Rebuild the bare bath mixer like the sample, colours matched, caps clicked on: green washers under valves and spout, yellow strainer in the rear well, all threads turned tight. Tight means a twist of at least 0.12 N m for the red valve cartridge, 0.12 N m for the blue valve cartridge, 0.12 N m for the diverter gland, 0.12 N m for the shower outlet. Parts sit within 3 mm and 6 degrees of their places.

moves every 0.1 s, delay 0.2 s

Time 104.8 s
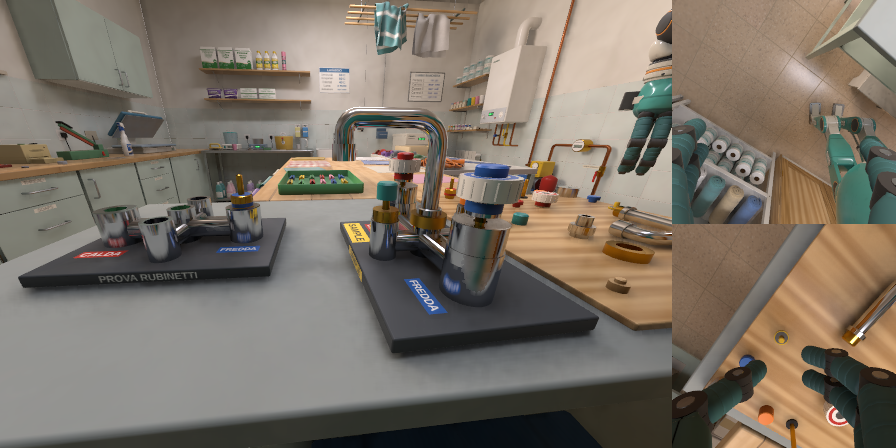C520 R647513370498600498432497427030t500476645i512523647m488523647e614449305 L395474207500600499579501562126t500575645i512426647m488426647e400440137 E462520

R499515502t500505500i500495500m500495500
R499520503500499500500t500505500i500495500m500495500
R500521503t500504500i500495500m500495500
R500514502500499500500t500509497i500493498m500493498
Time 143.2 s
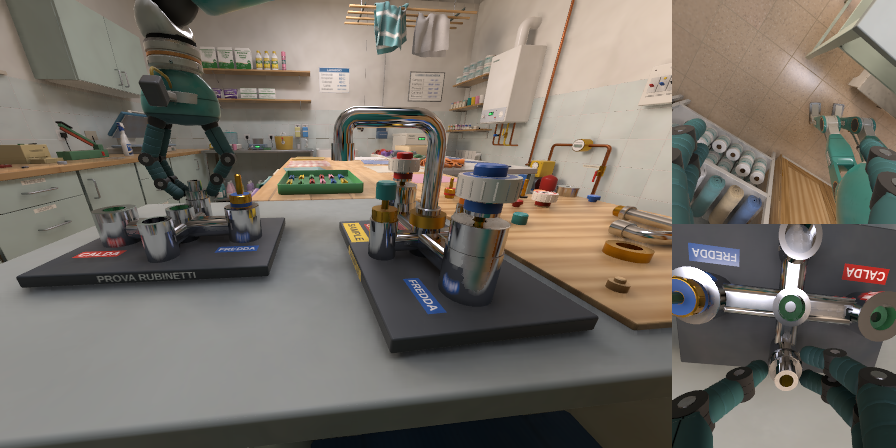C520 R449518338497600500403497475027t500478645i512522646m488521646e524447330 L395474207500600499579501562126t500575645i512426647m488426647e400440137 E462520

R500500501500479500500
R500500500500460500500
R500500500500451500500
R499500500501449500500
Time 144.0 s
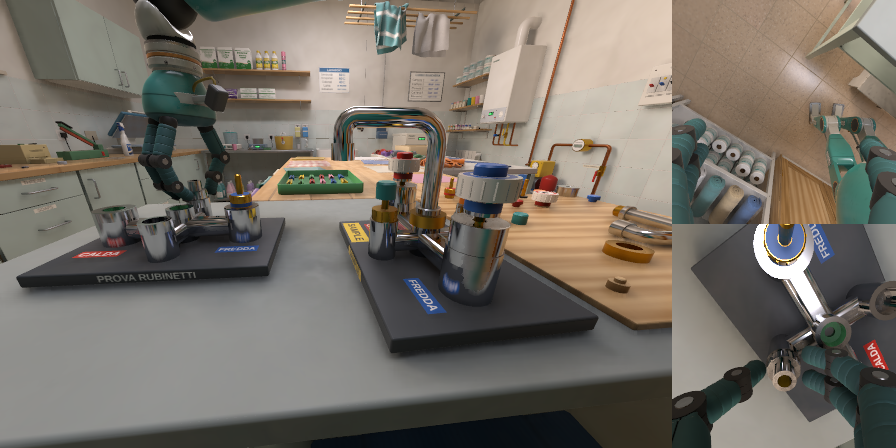C520 R448518338499600497467497405030t500476645i512523647m488523647e523451330 L395474207500600499579501562126t500575645i512426647m488426647e400440137 E462520

R499500500501449500500
R499500500501449500500
R500500499501449499500e496500498
R500500499500449499500
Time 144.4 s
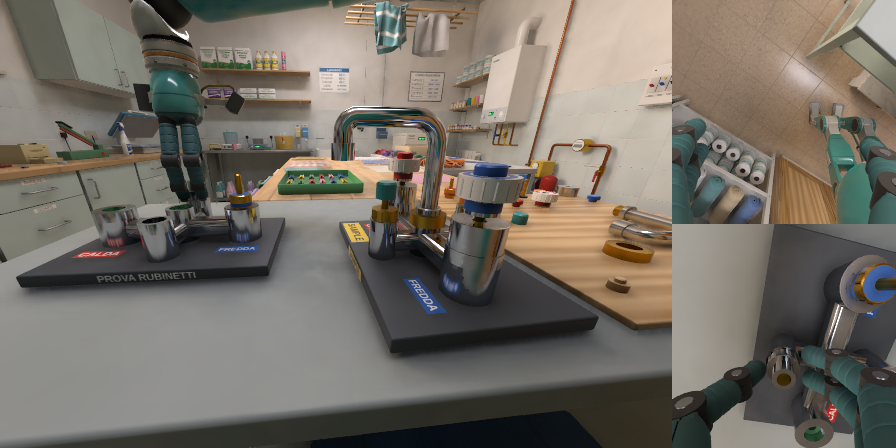C520 R448518338501600497543497410030t500476645i512523647m488523647e522453330 L395474207500600499579501562126t500575645i512426647m488426647e400440137 E462520

R499500499500449500500
R500501500500452500500
R500499500500470500500
hold
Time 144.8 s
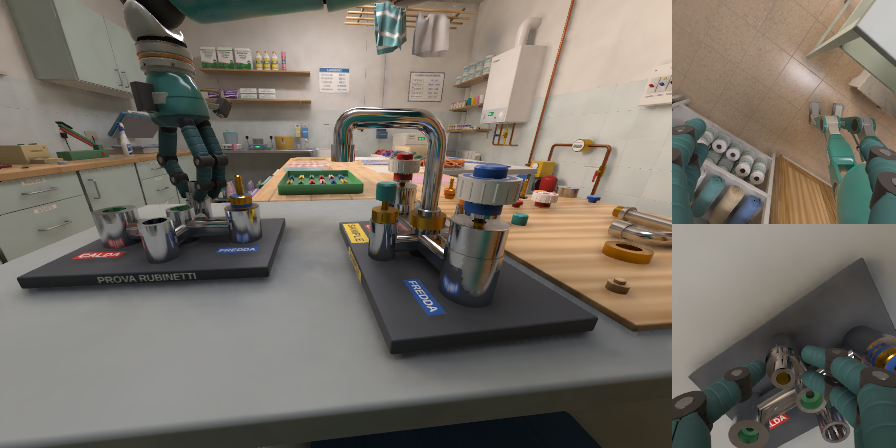C520 R448519338503600499594496465030t500476645i512523647m488523647e520455330 L395474207500600499579501562126t500575645i512426647m488426647e400440137 E462520

hold
hold
Rt500504500i500495500m500495500
hold
Rt500504500i500495500m500495500
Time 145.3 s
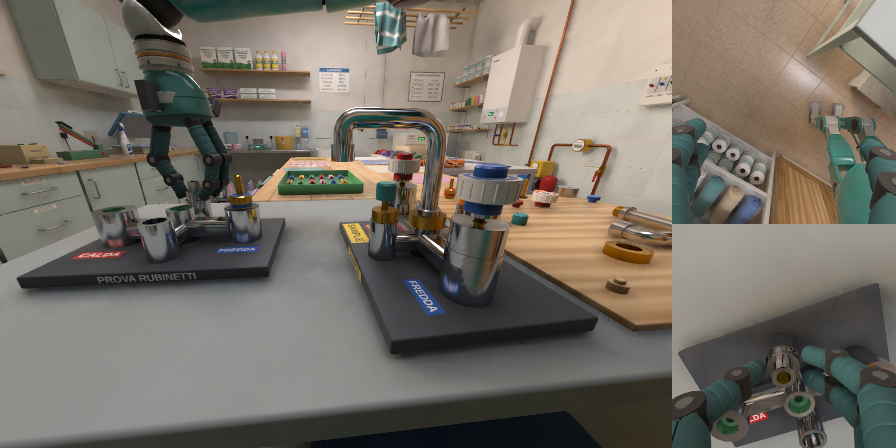C520 R448519338504600499598496482030t500476645i512523647m488523647e520455330 L395474207500600499579501562126t500575645i512426647m488426647e400440137 E462520

R500500500t500499500i500495500m500495500
Ri500495500m500495500
Ri500499500m500495500
Rm500495500
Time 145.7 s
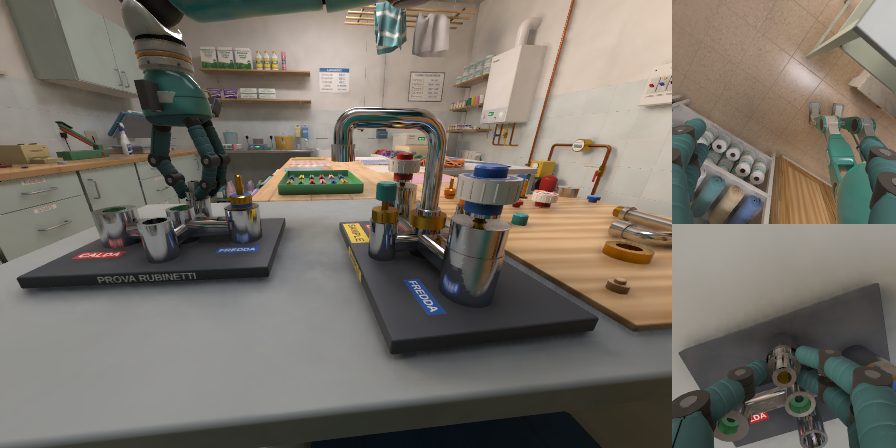C520 R448519338504600499598496481022t500478645i512517647m488517647e520455330 L395474207500600499579501562126t500575645i512426647m488426647e400440137 E462520

Rt500507498i500494498m500495498
Rt500521491i500482493m500485493
Rt500529486i500476489m500478489
R499500500500511500500
R499500500500531500500
R499499500500545501500
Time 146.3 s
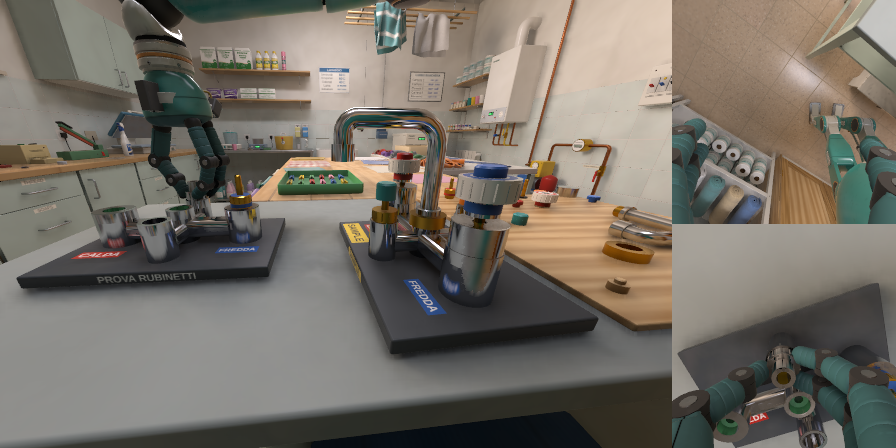C520 R448519338504600499598496481016t500480644i512515646m488512646e520455330 L395474207500600499579501562126t500575645i512426647m488426647e400440137 E462520

R499499500500550501500t500526488
R499500500500550500500
R498500501500550500500e500494499
R498499501500550500500
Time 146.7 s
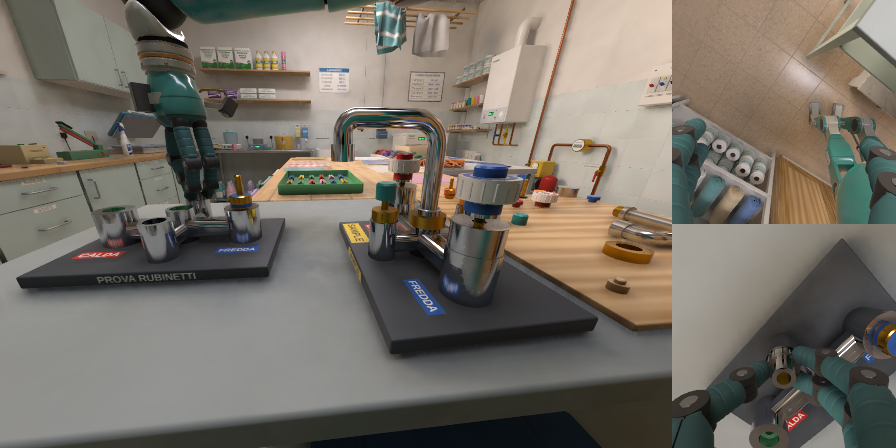C520 R448519338502600498571497430016t500481644i512515646m488512646e521455330 L395474207500600499579501562126t500575645i512426647m488426647e400440137 E462520

R499499501499551501500t500527486i500476488m500478489
R499500501499551501500t500531483i500473486m500475487
R499500501500550500500t500534480i500470484m500473485
R499499501500550500500t500535479i500469484m500472485
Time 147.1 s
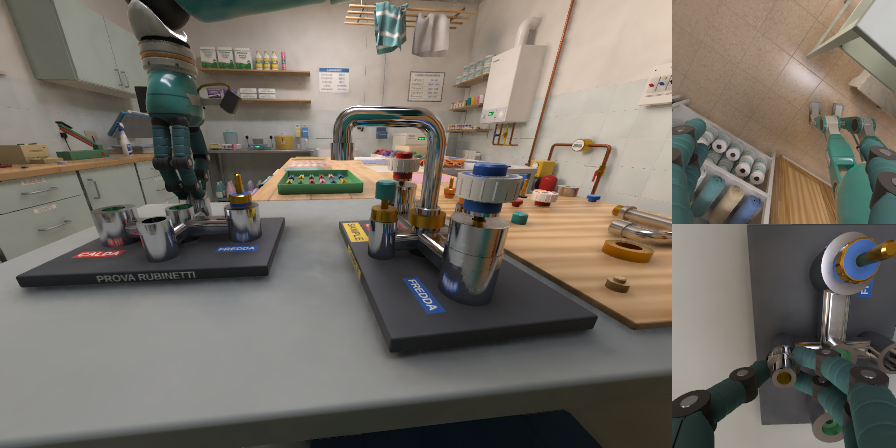C520 R448519338500600497503497400016t500481644i512515646m488512646e521452330 L395474207500600499579501562126t500575645i512426647m488426647e400440137 E462520

R499499501500551500500
R499499501500540501500i500470484
R497500502500520501500i500472485m500469483
hold
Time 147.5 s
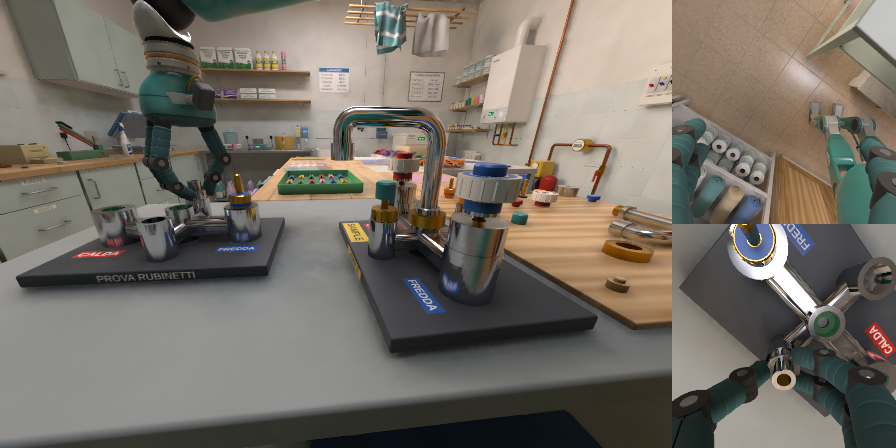C520 R448519338499600498435497424015t500481644i512513646m488514646e522451330 L395474207500600499579501562126t500575645i512426647m488426647e400440137 E462520

Ri500477487m500467482
R497500504501501500500
hold
hold
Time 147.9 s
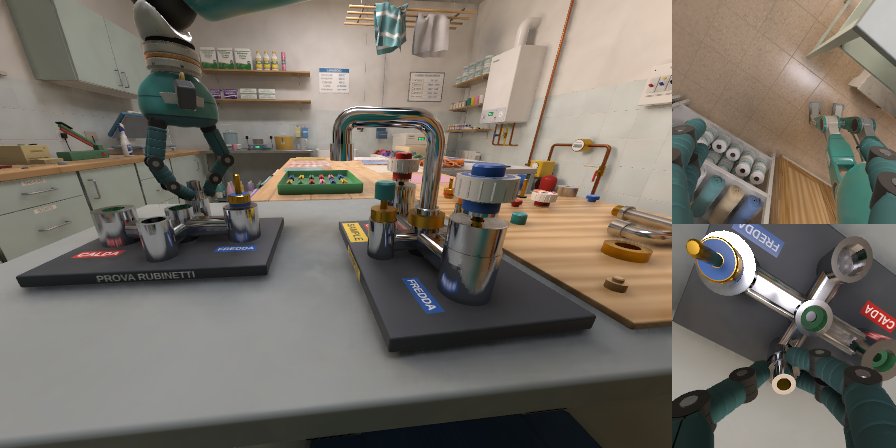C520 R448519338498600498422497437014t500481644i512509645m488515646e523450330 L395474207500600499579501562126t500575645i512426647m488426647e400440137 E462520

hold
hold
hold
hold
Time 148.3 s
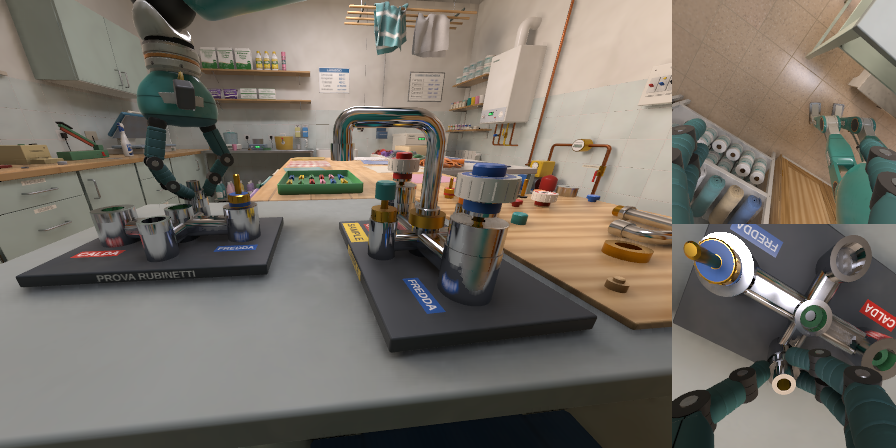C520 R448519338498600498422497438014t500481644i512509645m488515646e522450330 L395474207500600499579501562126t500575645i512426647m488426647e400440137 E462520

hold
hold
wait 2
Rt500535479m500466481
hold
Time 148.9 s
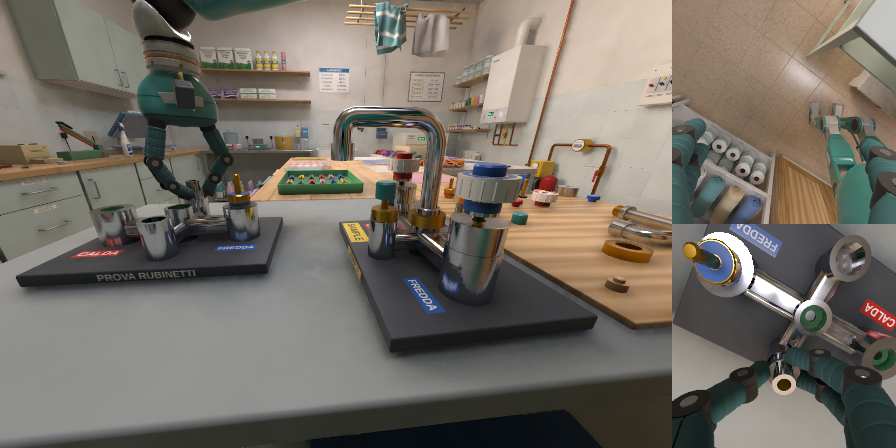C520 R448519338498600498422497438014t500481644i512509645m488515646e522450330 L395474207500600499579501562126t500575645i512426647m488426647e400440137 E462520

hold
hold
hold
hold
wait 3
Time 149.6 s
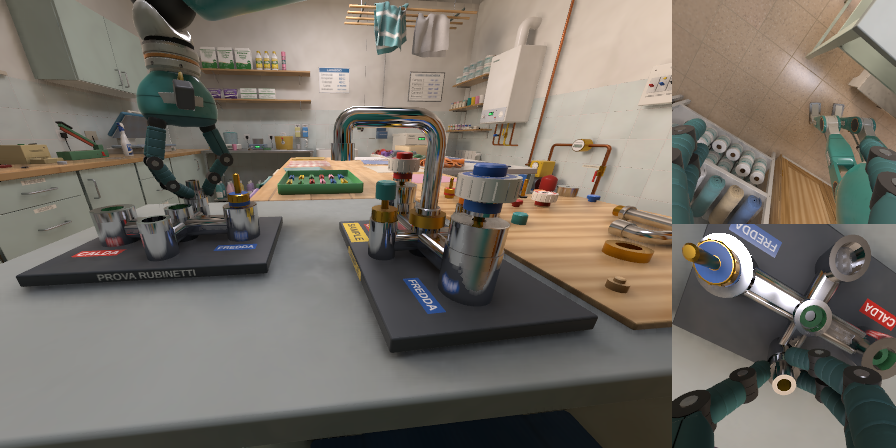C520 R447519338497600498422497438014t500481644i512509645m488515646e522450330 L395474207500600499579501562126t500575645i512426647m488426647e400440137 E462520

hold
Ri500479488m500465480
hold
Rt500524488i500486493m500476489
Rt500506498i500497499m500494498
Rt500499500i500501500m500501500
Rt500498500i500502500m500502500
Rt500497500i500503500m500502500
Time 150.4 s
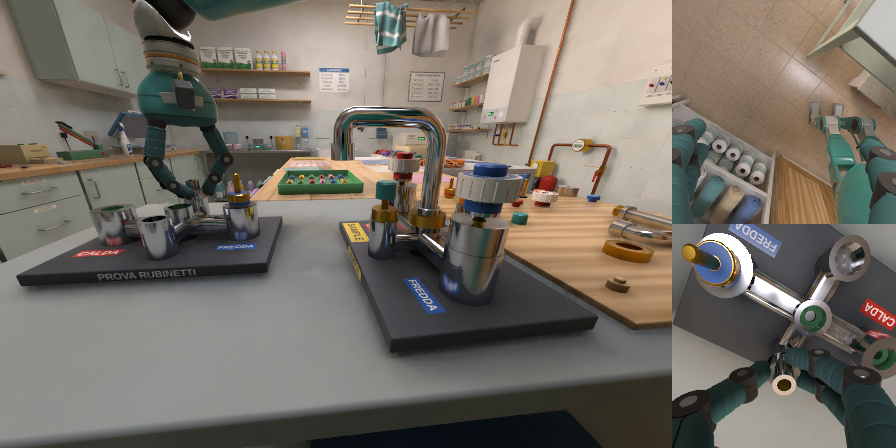C520 R447519339497600498422497438015t500481644i512509645m488516647e522450330 L395474207500600499579501562126t500575645i512426647m488426647e400440137 E462520

Rt500496500i500506500m500505500
Rt500494501i500513501m500506500
Rt500497501i500514501
Rt500500501i500509501m500502500
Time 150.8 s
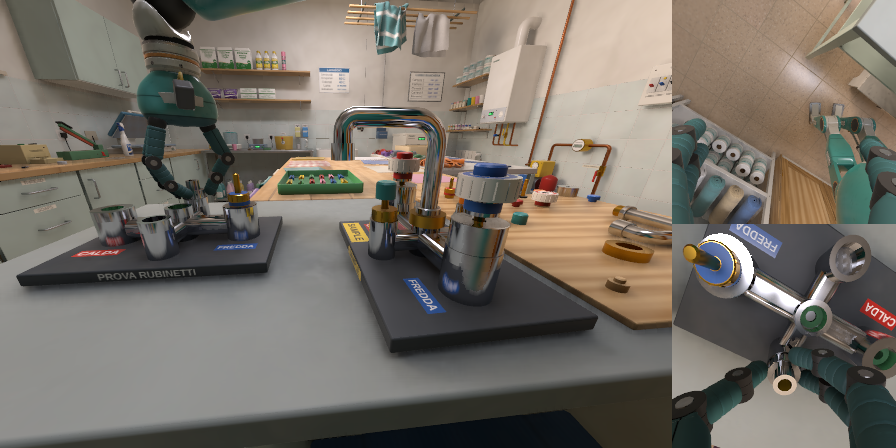C520 R447519339498600498422497438022t500477644i512513646m488520647e522450330 L395474207500600499579501562126t500575645i512426647m488426647e400440137 E462520

Ri500502500
R500497500
R500488500
R502476501500497500500
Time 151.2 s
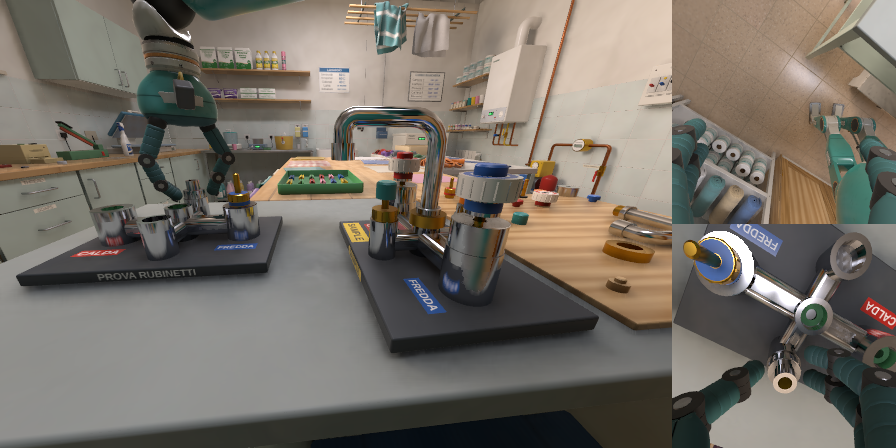C520 R447519339498600499422497438033t500475645i512525647m488524647e522450330 L395474207500600499579501562126t500575645i512426647m488426647e400440137 E462520

R508465503500491500500e509481498
R518461508500483500500
R536470516500474500500
R551484523500468500500
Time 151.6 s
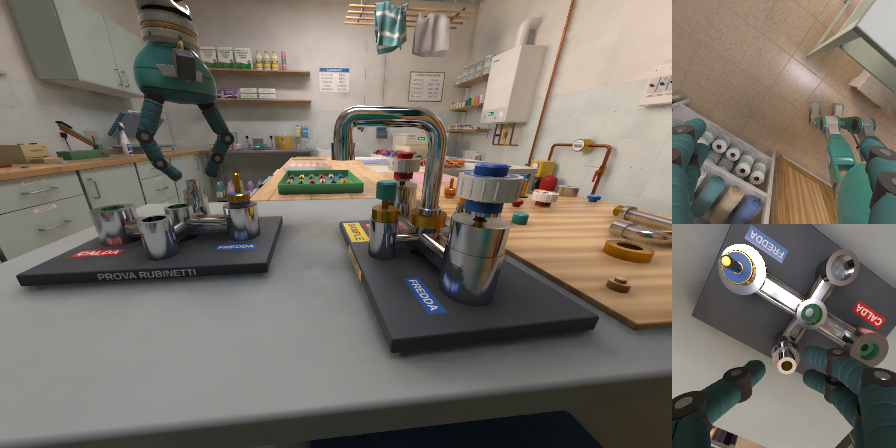C520 R449509339498600498426497433032t500475645i512524647m488524647e524445329 L395474207500600499579501562126t500575645i512426647m488426647e400440137 E462520

R558495527500466500500
R559502527500466499500
R558505526500466499500
R558506526500466499500
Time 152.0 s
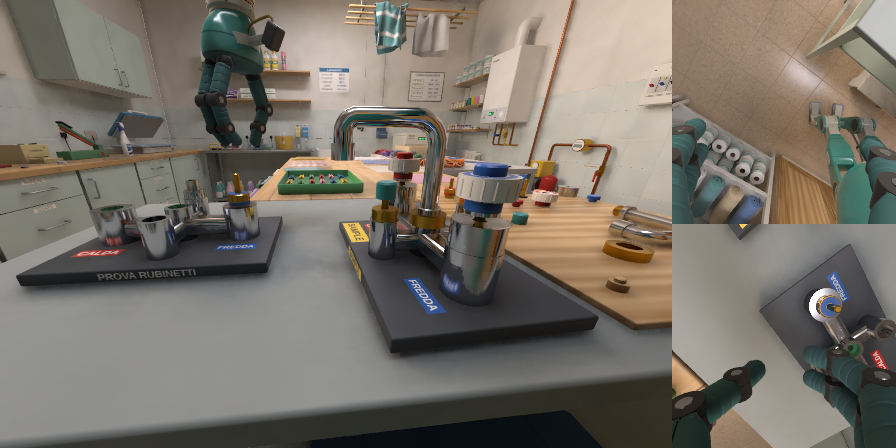C520 R469500348498600497462497407032t500475645i512524647m488524647e542442333 L395474207500600499579501562126t500575645i512426647m488426647e400440137 E462520

R558506526501466500500e545502497
R559506526501466500500
R559506526500466499500
R558506526500466499500
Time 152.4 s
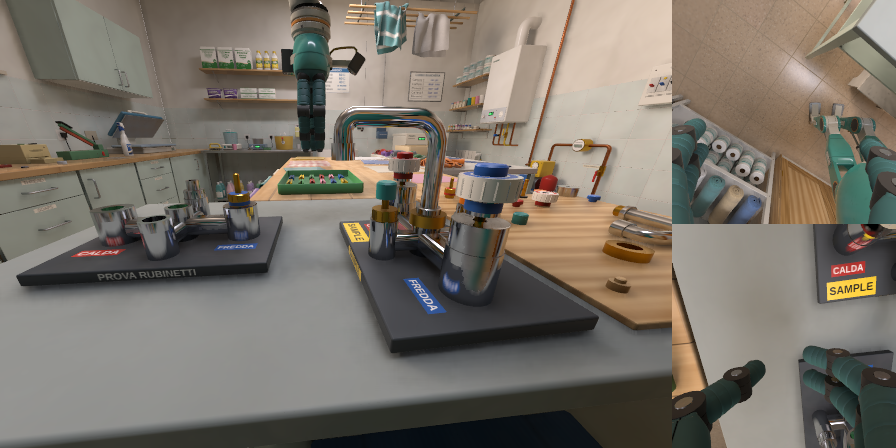C520 R494503360500600497512497401032t500475645i512524647m488524647e564444333 L395474207500600499579501562126t500575645i512426647m488426647e400440137 E462520

R558506527501466499500
R559506527501466499500
R559506526500465499500
R558506526500465499500
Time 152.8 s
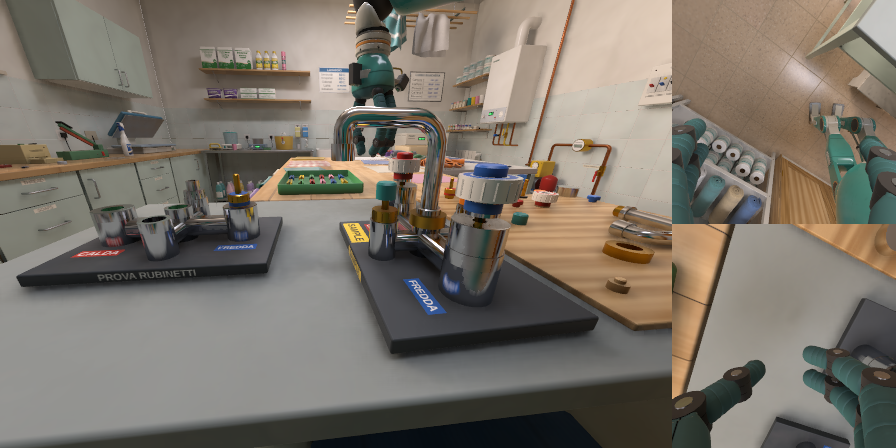C520 R520506371502600498559497419032t500475645i512524647m488524647e580447330 L395474207500600499579501562126t500575645i512426647m488426647e400440137 E462520

R558507526501466500500
R557509525501466500500
R554512524501466499500
R548515522500467499500e505502497
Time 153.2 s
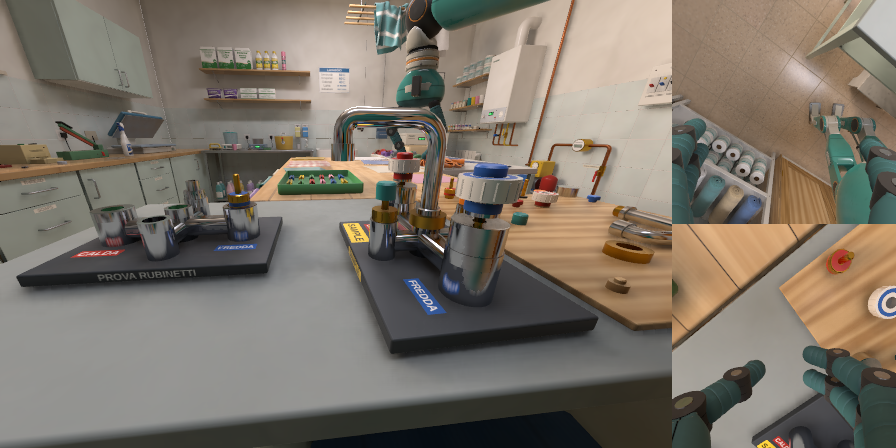C520 R546508383503600499591497459032t500475645i512524647m488524647e591448325 L395474207500600499579501562126t500575645i512426647m488426647e400440137 E462520

R538516517500473499500
R526513512501481499500
R513507506501490500500
hold
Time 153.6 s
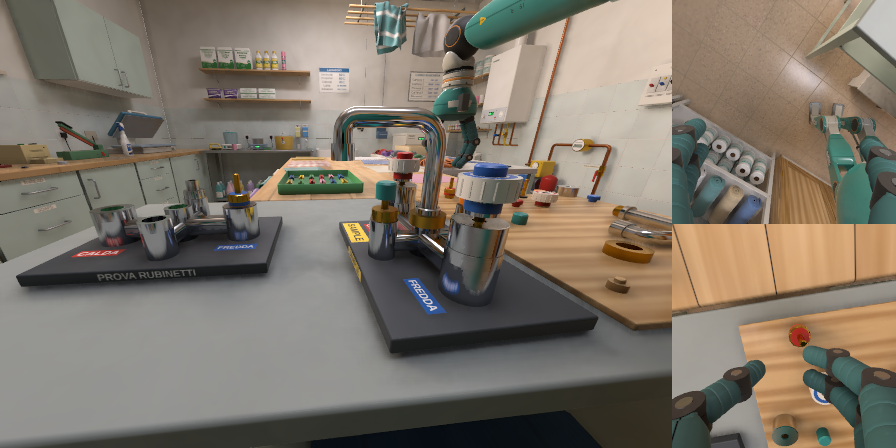C520 R567514392503600500600497504032t500475645i512524647m488524647e594450324 L395474207500600499579501562126t500575645i512426647m488426647e400440137 E462520

R500500500
hold
R500502500
R500507500
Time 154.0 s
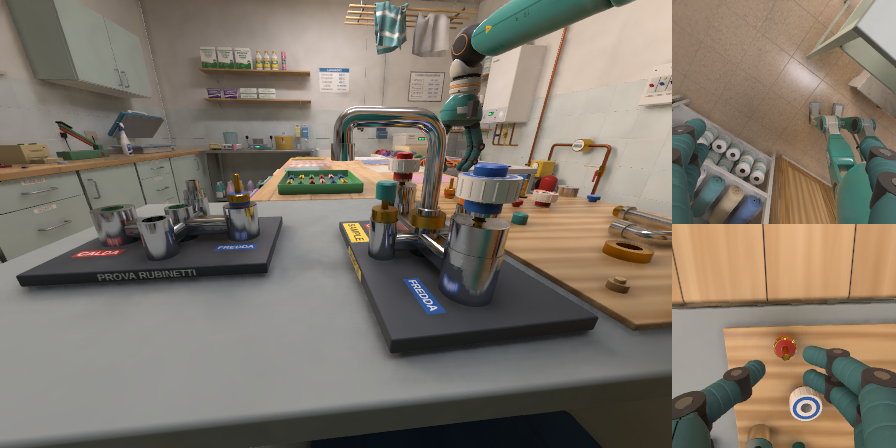C520 R570516394503600501599497513032t500475645i512524647m488524647e595450323 L395474207500600499579501562126t500575645i512426647m488426647e400440137 E462520

R500513499
R500518499
R500521500
R500521500
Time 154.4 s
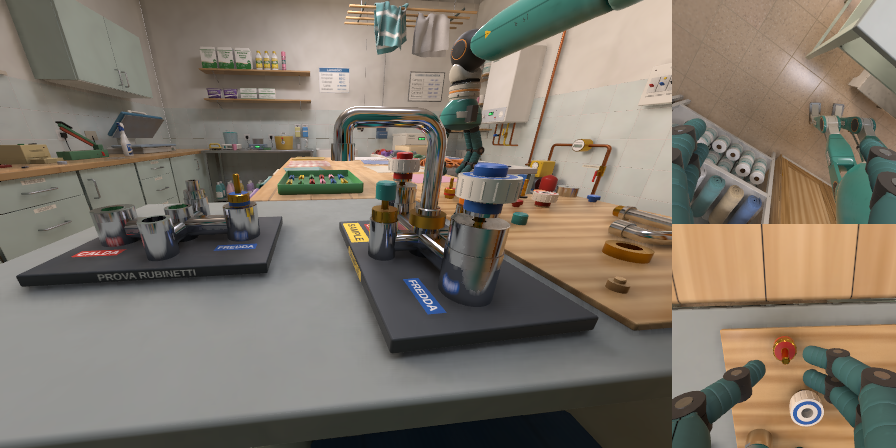C520 R570519394503600501599497513032t500475645i512524647m488524647e595451324 L395474207500600499579501562126t500575645i512426647m488426647e400440137 E462520

R500517500
R500512500
R500508500
hold
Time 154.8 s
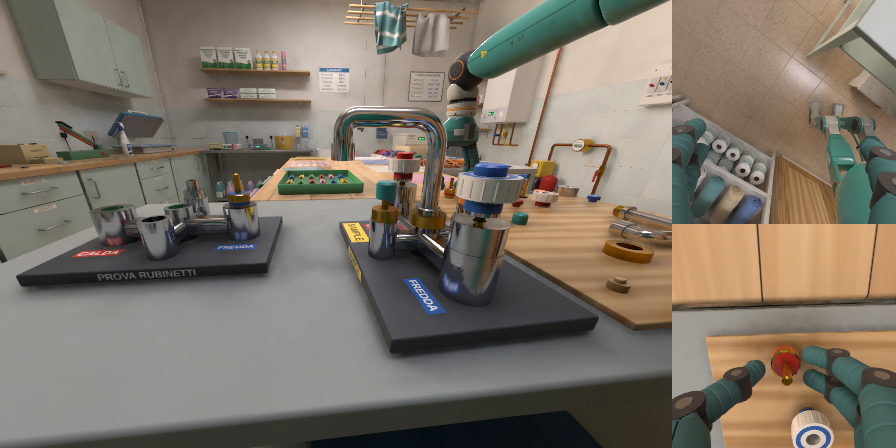C520 R570528393503600501599497513032t500475645i512524647m488524647e594453324 L395474207500600499579501562126t500575645i512426647m488426647e400440137 E462520

hold
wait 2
Rt500501500i500499500m500497499
Rt500505500i500495500m500494499
Rm500494500
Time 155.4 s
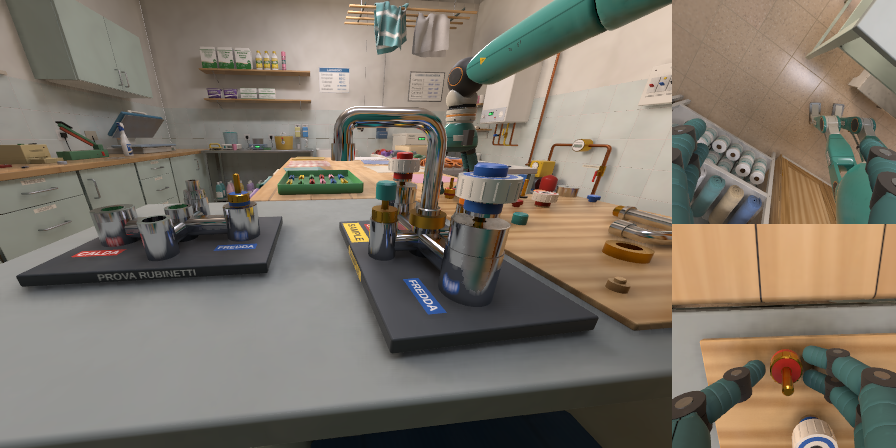C520 R571530393503600501599497513032t500475645i512524647m488524647e594454325 L395474207500600499579501562126t500575645i512426647m488426647e400440137 E462520

Rt500505500i500495500
Rt500505500i500495500m500495500
Rt500499500i500495500m500495500
Rt500502499i500499499m500498499
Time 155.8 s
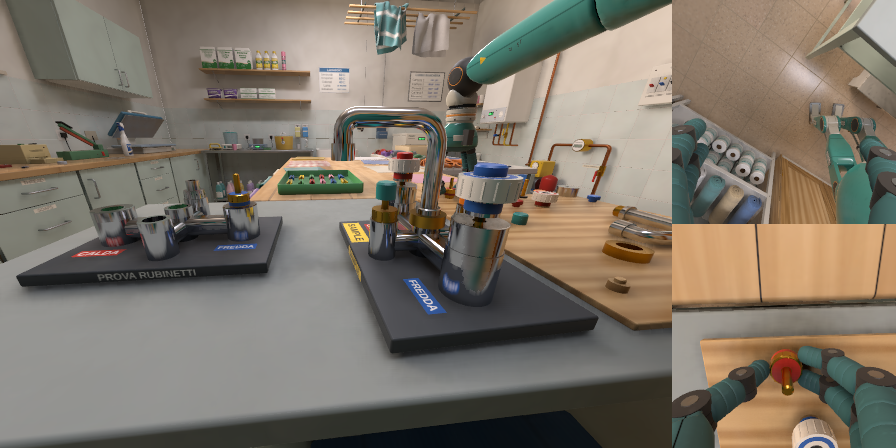C520 R570530394503600501599497513022t500480645i512520647m488519647e594454325 L395474207500600499579501562126t500575645i512426647m488426647e400440137 E462520

Rt500511496i500494497m500493497
Rt500520492i500489495m500488495
Rt500522490i500485494m500484493
Rt500520491
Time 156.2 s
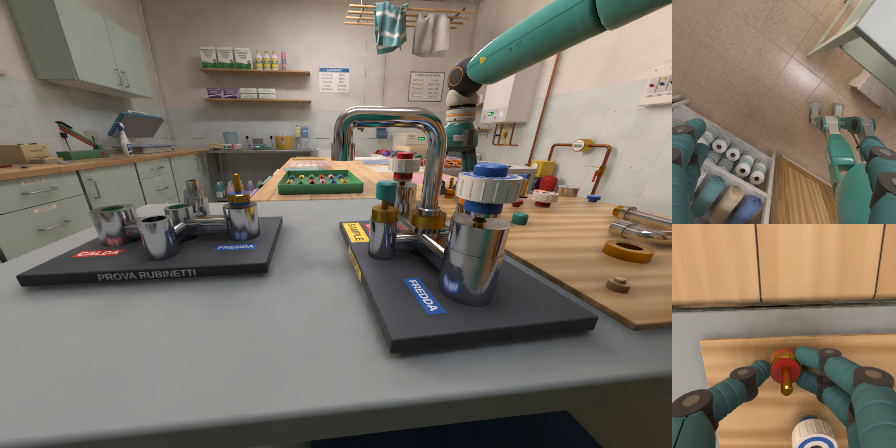C520 R571530394503600501599497513019t500481645i512517646m488517647e594454325 L395474207500600499579501562126t500575645i512426647m488426647e400440137 E462520

R500495500i500484494
R499489500
R493482497m500484494
R484477492
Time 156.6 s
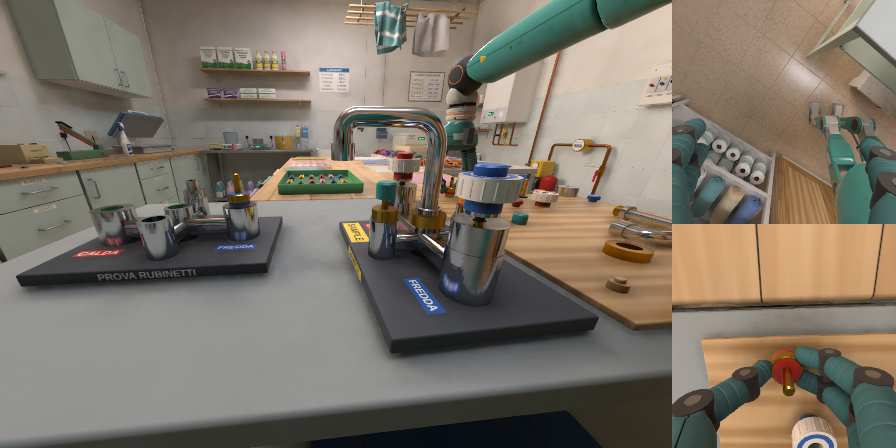C520 R570529393503600501599497513017t500483645i512517646m488517646e594454325 L395474207500600499579501562126t500575645i512426647m488426647e400440137 E462520

R469478485500495500500
R454484478500488500500
R446489475499480499500
R445491474499474499500e488494505
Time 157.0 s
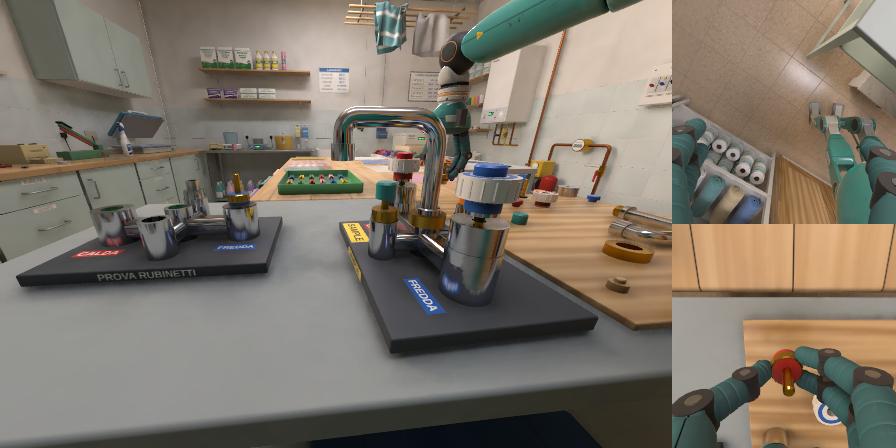C520 R560520389503600501598497518017t500483645i512517646m488517646e595451323 L395474207500600499579501562126t500575645i512426647m488426647e400440137 E462520

R445492474500472500500
R445491474500471501500
R445492474499470500500
R445492474500470500500
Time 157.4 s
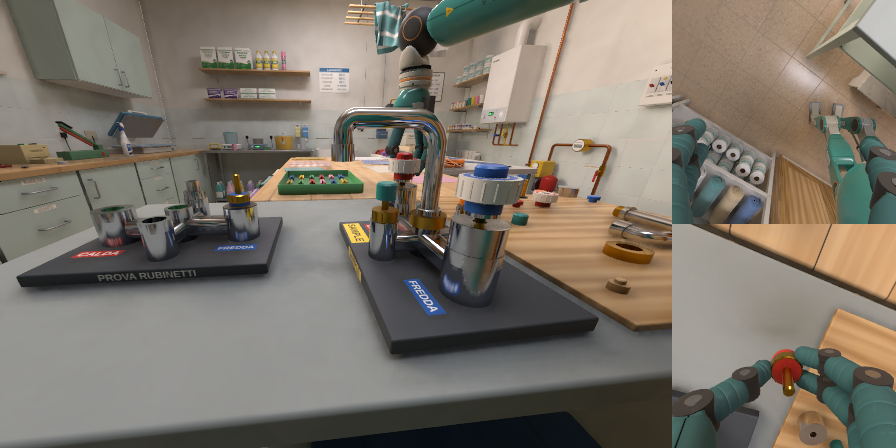C520 R536516377503600503584496554017t500483645i512517646m488517646e590449325 L395474207500600499579501562126t500575645i512426647m488426647e400440137 E462520

R445492474500471500500
R445492474499471500500
R445491474499471500500e465497510
R445491474500471500500e461497509
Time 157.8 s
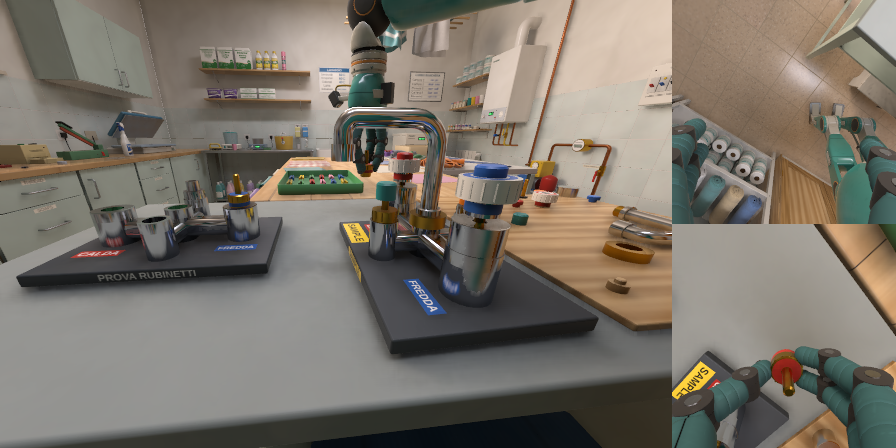C520 R515513367502600503556496583017t500483645i512517646m488517646e580449330 L395474207500600499579501562126t500575645i512426647m488426647e400440137 E462520

R445492474500471501500e460498507
R445493474500471500500
R445491474500471500500
R446492474500471500500
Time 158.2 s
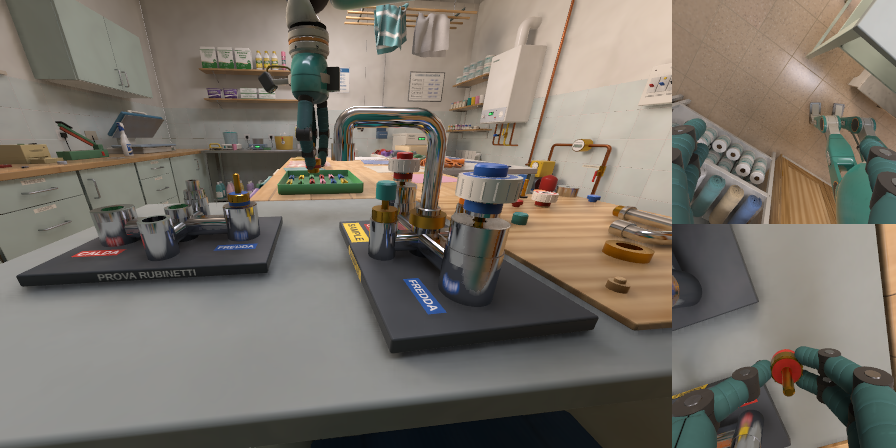C520 R488509355501600504509496599017t500483645i512517646m488517646e563449335 L395474207500600499579501562126t500575645i512426647m488426647e400440137 E462520

R446491474500471501500
R445492474500471501500
R445495474500471500500
R446499474500471500500e448501485
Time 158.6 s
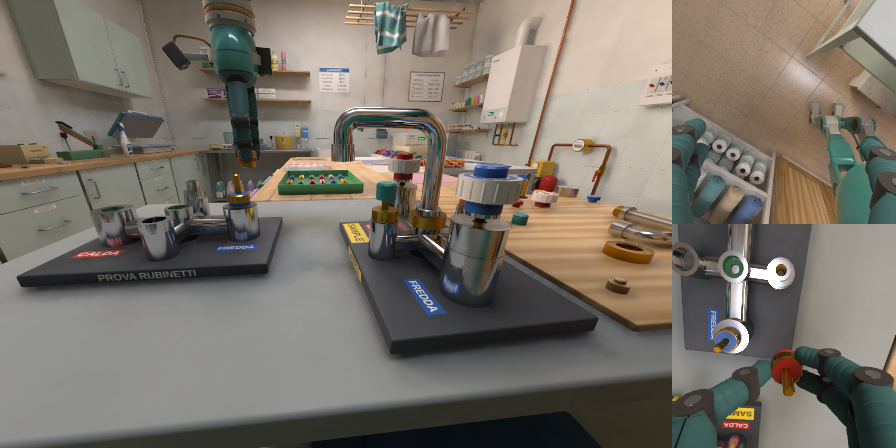C520 R464505343499600503465497594017t500483645i512517646m488517646e542449335 L395474207500600499579501562126t500575645i512426647m488426647e400440137 E462520

R450507476500470501500e453505484
R456515479500471501500e459511484
R466517484501475500500e467511485
R475515488501480500500
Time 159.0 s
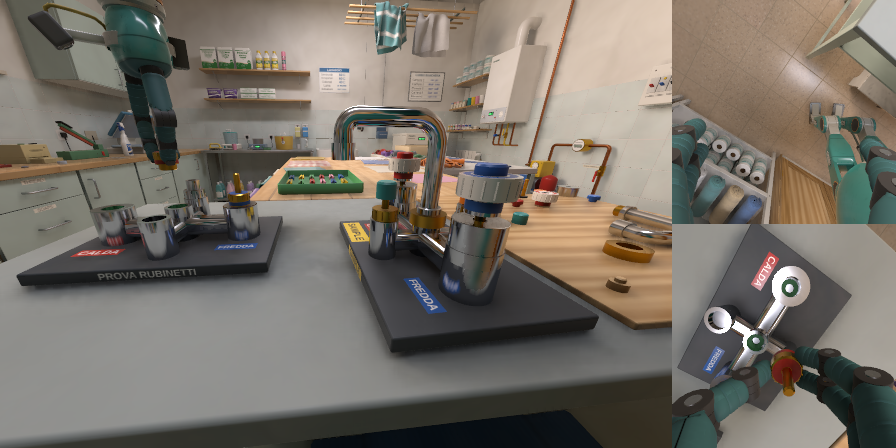C520 R441506332498600502428497569017t500483645i512517646m488517646e519450329 L395474207500600499579501562126t500575645i512426647m488426647e400440137 E462520

R485509493500488501500
R495504498
hold
R501500500500500500500
